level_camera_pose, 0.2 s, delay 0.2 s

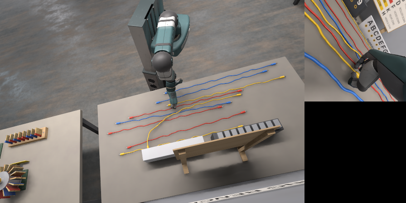R -70 1181 535, -22 97 -4, 18 0 -98, 6, tips 18 32 107, 18 62 108, 7 43 74. Base. Camera 2004, -17 89 43, 98 18 0
R483795384478597496518500402006t500500500i500500500m500500500 B500500500

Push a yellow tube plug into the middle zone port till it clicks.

R483796384478597496518500402002t500502500i500497499m499501500
